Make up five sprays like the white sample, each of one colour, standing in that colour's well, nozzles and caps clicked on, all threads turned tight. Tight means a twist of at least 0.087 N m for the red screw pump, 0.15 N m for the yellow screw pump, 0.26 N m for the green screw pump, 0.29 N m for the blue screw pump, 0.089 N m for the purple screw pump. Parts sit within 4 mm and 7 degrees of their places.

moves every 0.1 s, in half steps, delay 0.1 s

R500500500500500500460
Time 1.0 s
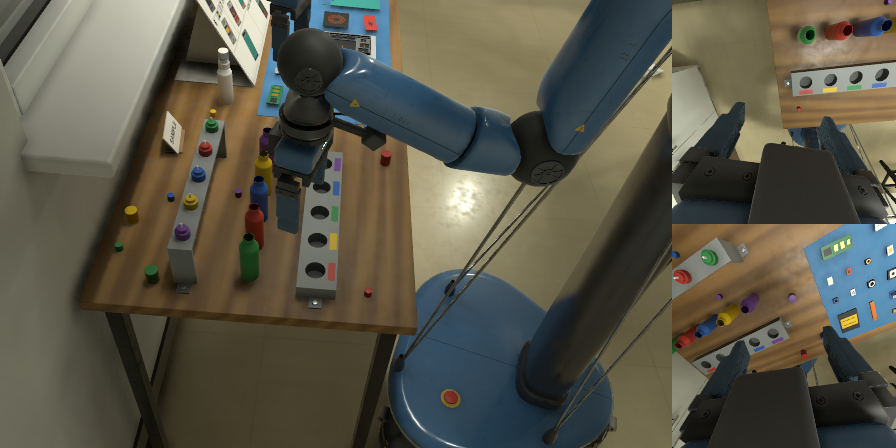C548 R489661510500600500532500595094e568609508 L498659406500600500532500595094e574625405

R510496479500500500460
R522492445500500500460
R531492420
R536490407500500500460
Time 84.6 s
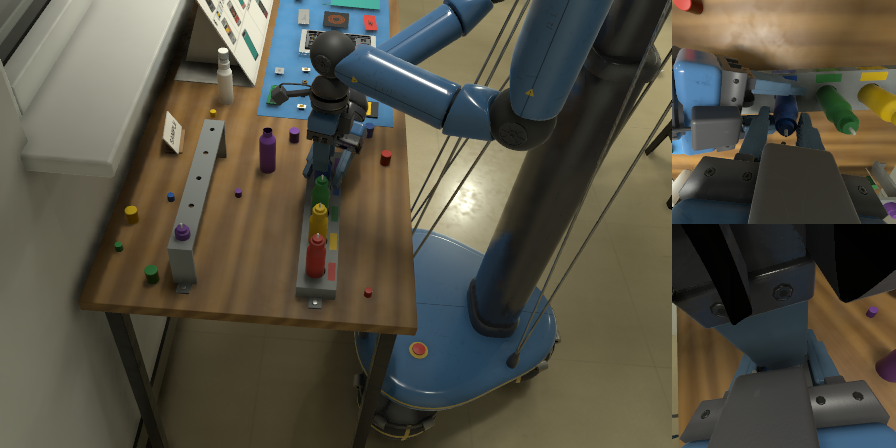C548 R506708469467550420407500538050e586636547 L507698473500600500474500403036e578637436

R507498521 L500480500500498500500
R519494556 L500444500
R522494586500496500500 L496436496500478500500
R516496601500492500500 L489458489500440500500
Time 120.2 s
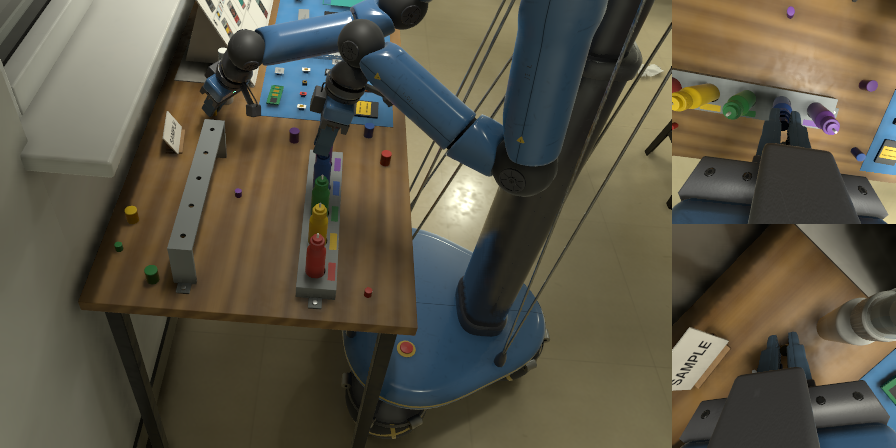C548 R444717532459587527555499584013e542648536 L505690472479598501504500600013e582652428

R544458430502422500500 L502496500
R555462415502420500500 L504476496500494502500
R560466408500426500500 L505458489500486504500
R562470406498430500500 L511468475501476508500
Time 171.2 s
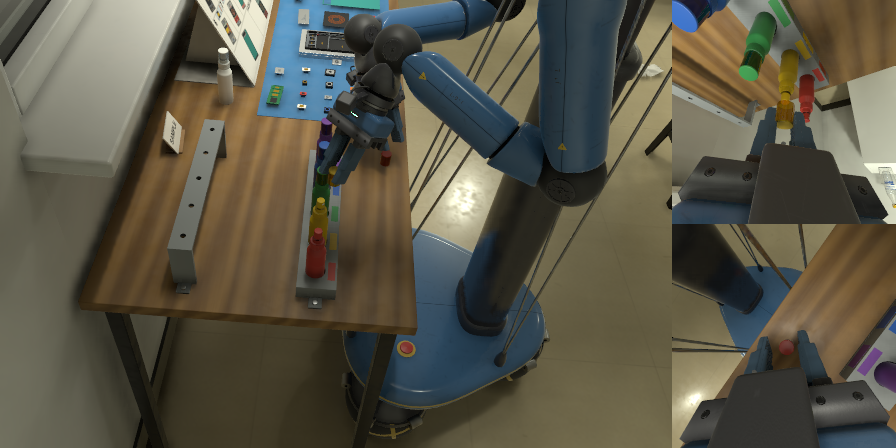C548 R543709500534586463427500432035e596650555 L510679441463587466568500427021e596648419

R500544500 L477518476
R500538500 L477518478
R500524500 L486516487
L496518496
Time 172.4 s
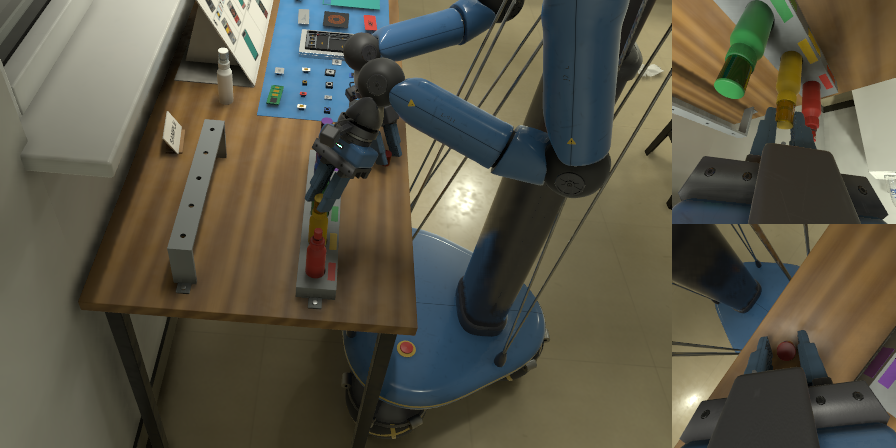C548 R544719500534587463427500432035e594651554 L505691436463586466568500427021e598648423

hold
hold
R496498498
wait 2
R498500498
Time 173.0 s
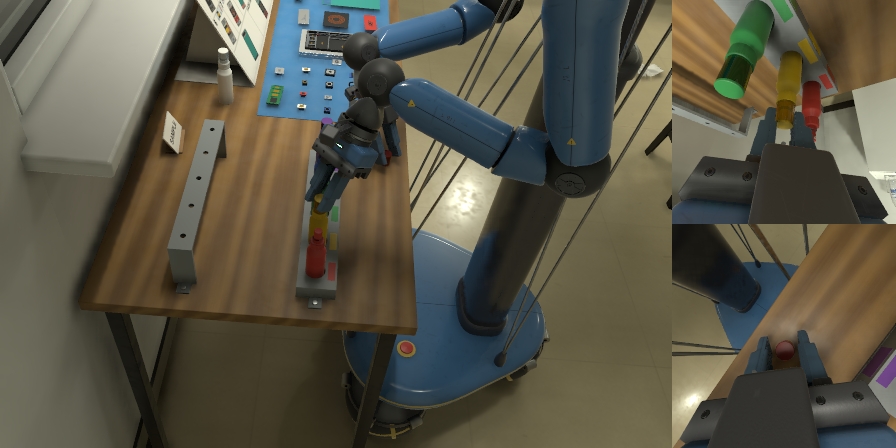C548 R543719500534587463427500432035e594651554 L505691436463586466568500427021e599648423

hold
hold
R498500498502500500466
hold
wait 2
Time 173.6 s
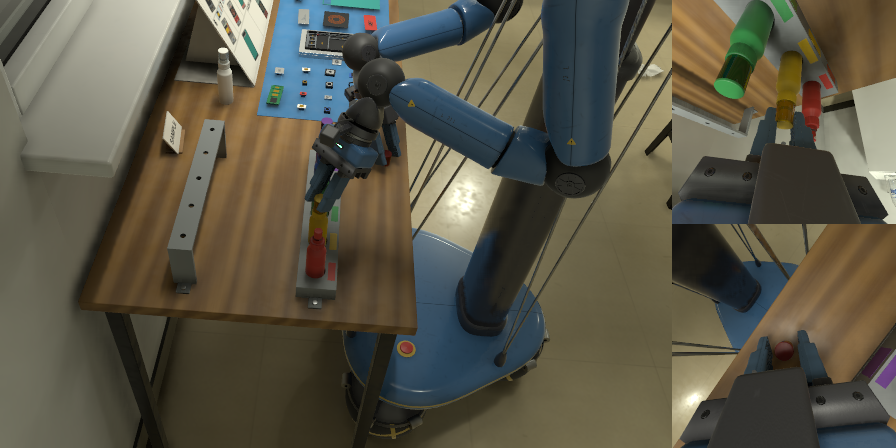C548 R543719500534587464427500432035e594651554 L505691436463586466568500427021e599648423

hold
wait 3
L500512496
L502506498
L502502498
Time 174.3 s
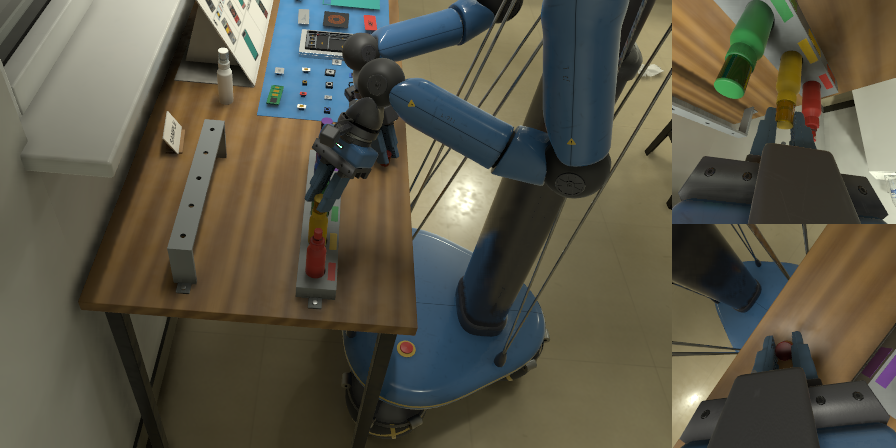C548 R543719500534587464427500432022e594651554 L505691436463586466568500427021e599648423

L502496498
L502494500
hold
L500496500
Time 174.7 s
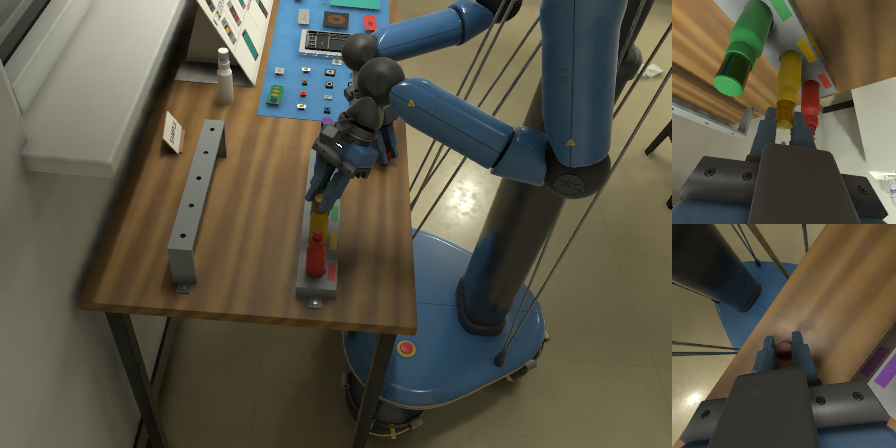C548 R543719500534587464427500432022e594651554 L505690436463587466568500427021e599648423

hold
hold
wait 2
R502500502
hold
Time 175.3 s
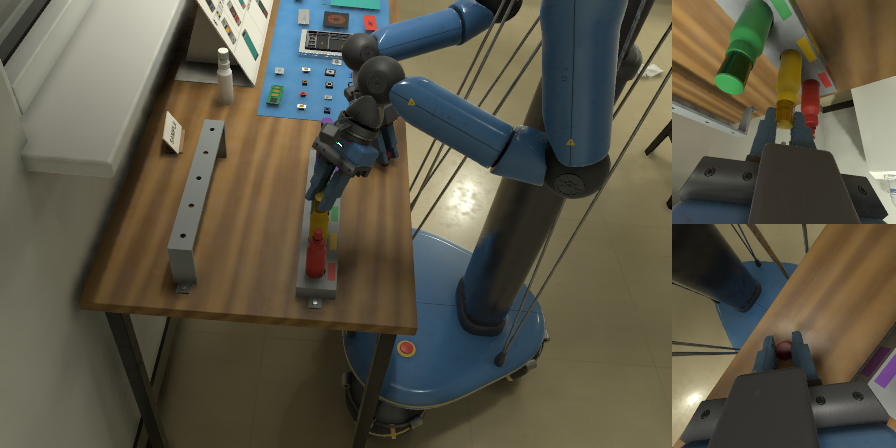C548 R543719500534587464427500432022e594651554 L505690436463587466568500427021e599648423

hold
hold
L500480500
L502462502
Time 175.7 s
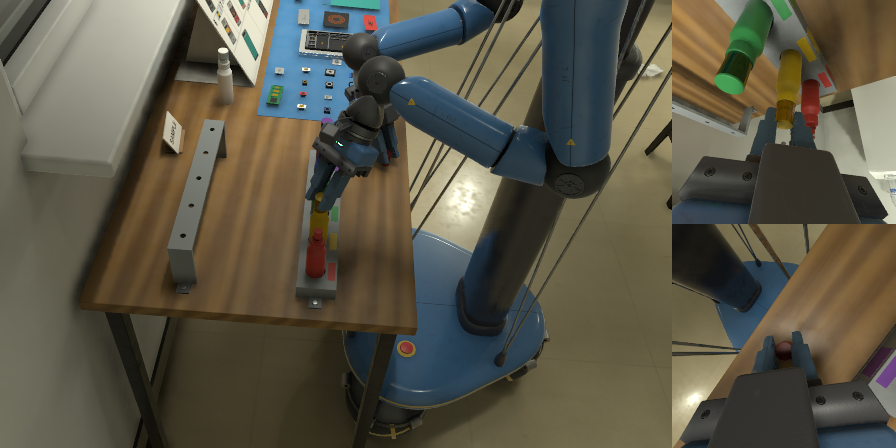C548 R543719500534587464427500432022e594651554 L505689436463587466568500427021e599648423

L511460511
L520468520
L525472523
L523476522
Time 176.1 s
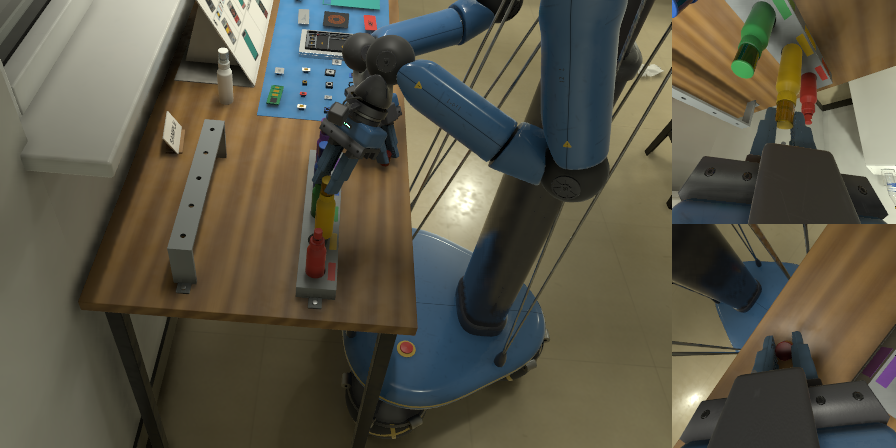C548 R543719500534587464427500432022e594651554 L508681439463586466568500427021e598648421

L514488513
hold
L500500500
hold
hold
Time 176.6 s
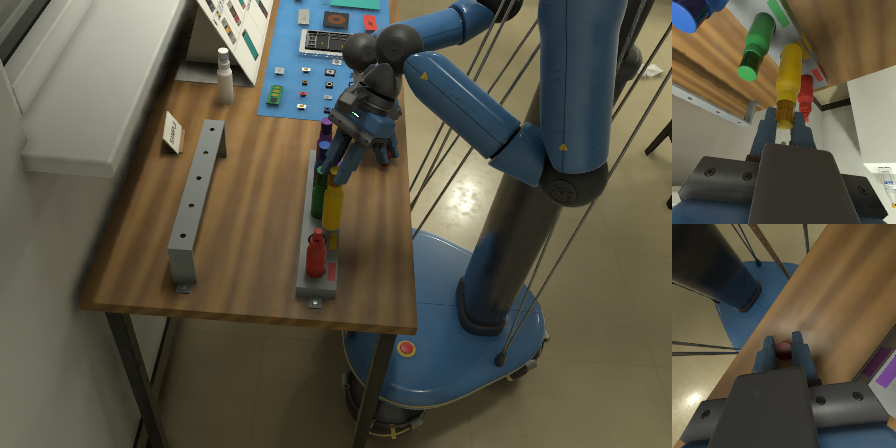C548 R543719500534587464427500432022e594651554 L510678441463587466568500427021e596648419

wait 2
L486504487
L473508477
L473512477
L480518482
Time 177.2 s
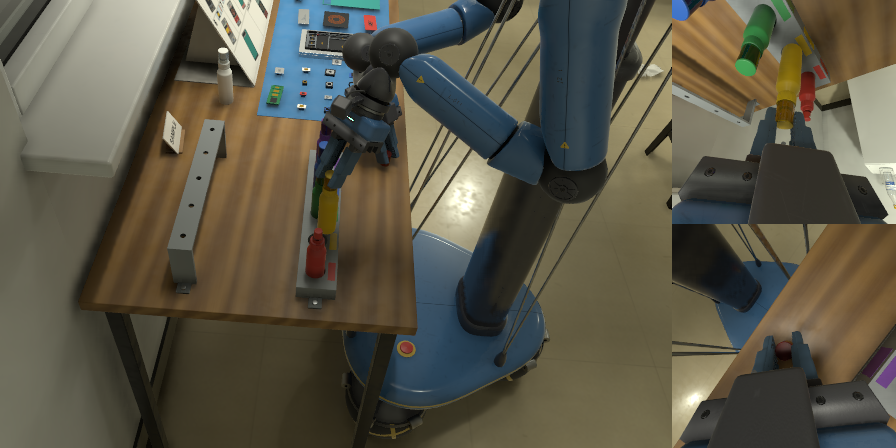C548 R543719500534587464427500432022e594651554 L507679438464587466568500427021e597648422

L489526491
L498530498
L502528500
L500526500
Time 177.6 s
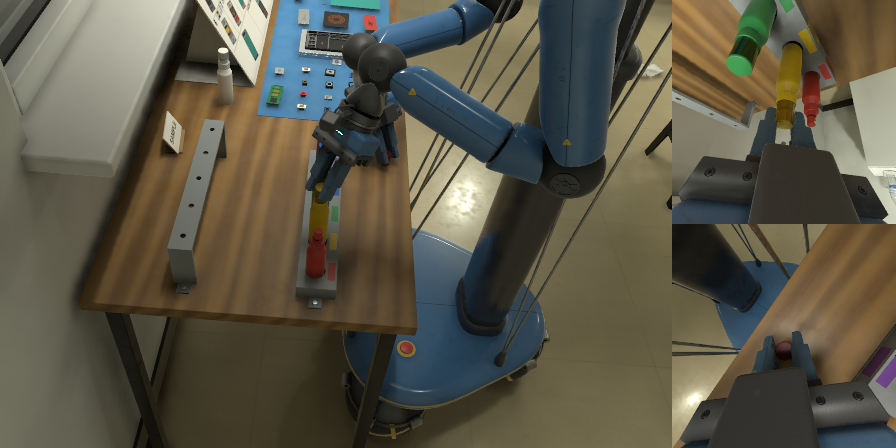C548 R543719500534587464427500432022e594651554 L505684436464587466568500427021e598648424

L500524500
L500522500
L502514500
hold
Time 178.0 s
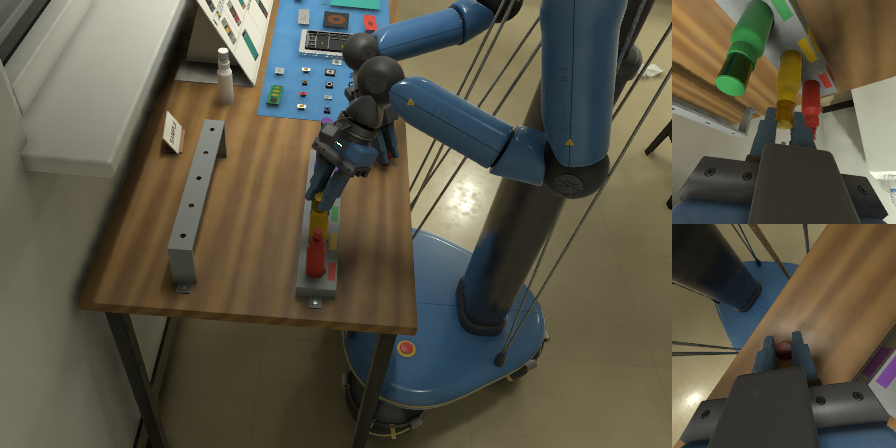C548 R543719500534587464427500432022e594651554 L505690436463587466568500427021e598648423

hold
R500500500
R500496500 L500504500502500500513
R500478496500498498500 L500508500
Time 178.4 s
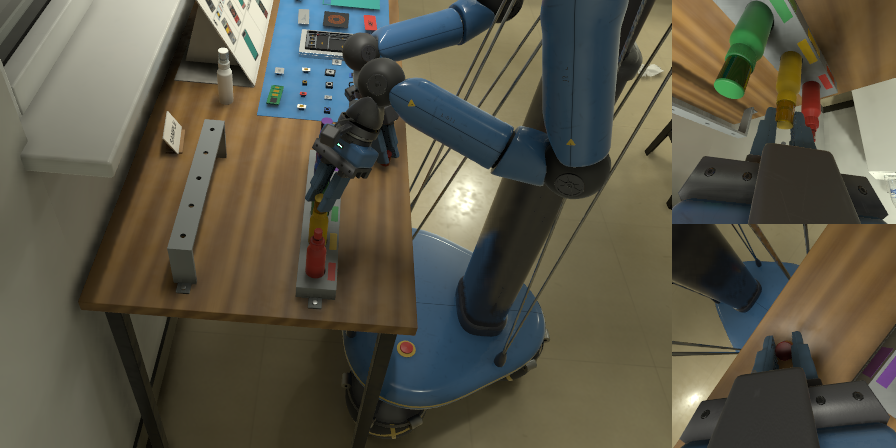C548 R543719500534587464427500432022e594651554 L505691436463586466568500427021e599648423

R497458488504498496500 L500510500
R488448465507498493500
R479444442509496491500 L500494500500498500500
R471446427509496491500 L500470498502492498500
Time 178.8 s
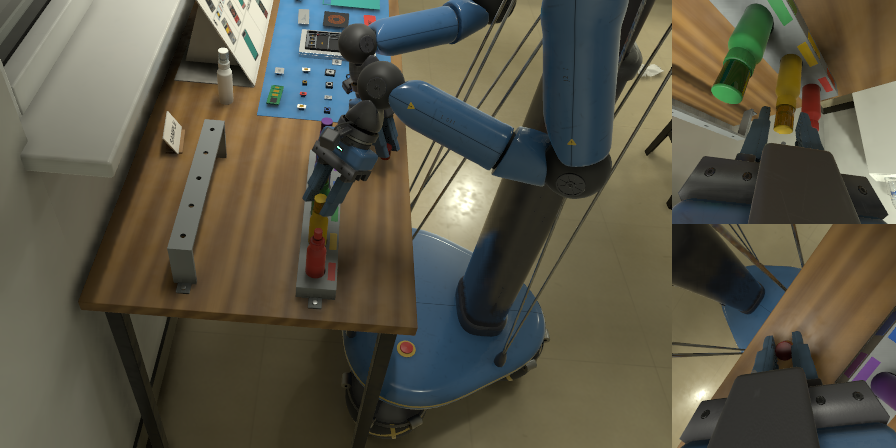C548 R542711497537587467428504431022e590652554 L505692436463587466568501427034e599648423

R468452419507496491500 L501448490508480497500
R468456415505498493500 L504456465517454494500
R468458413504498496500 L507478439525430489500
R468458413 L507498419527422489500
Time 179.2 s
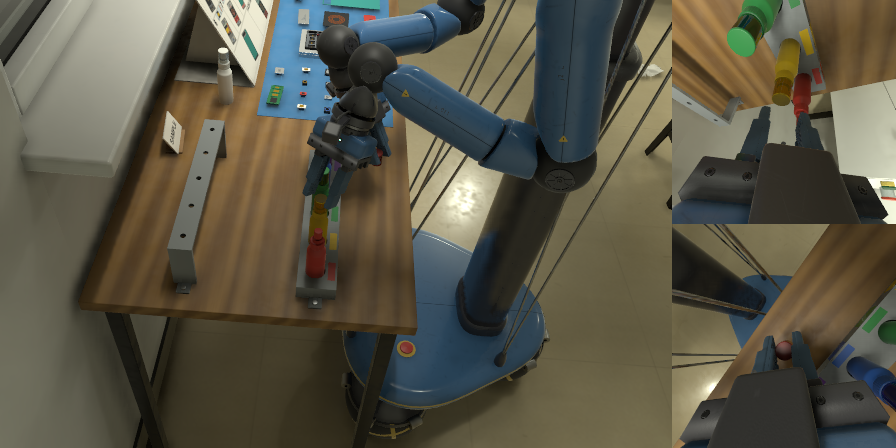C548 R535700479543586473430513430022e573654545 L505684433472590466581503441034e596649428

R468460415500500498500 L505514407527420491500
R466462413498502500500 L503528405530418495500
R463464410496502502500 L501538405532416498500
R463464410494502503500 L500540409532416502500
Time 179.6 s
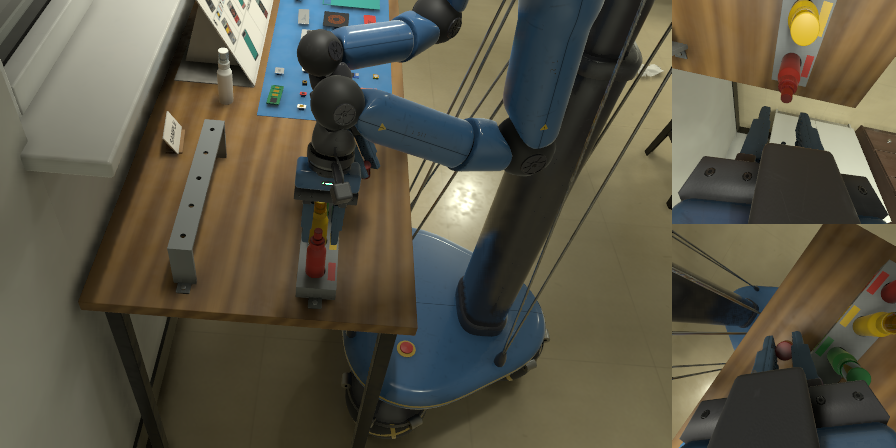C548 R526690458543586473430513430022e559652531 L506687411497598481600504506034e584652439

R461466410494502503500 L498536412535418506500
R459470410493502505500 L494528412534418514500
R459472410493504507500 L490516415531420521500
R457474410493504507500 L489506425525432523500
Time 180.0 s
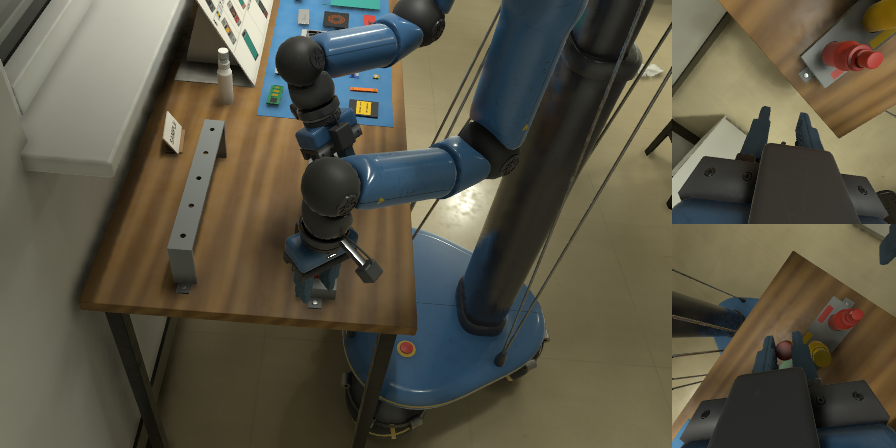C548 R517684438541586469429509430022e547646517 L505695392494600507576500565034e570654437

R458476412493504509500 L491502441516446520500
R461482428493504509500 L494500466508468513500
R471488445495502509500
R482492470 L500500500
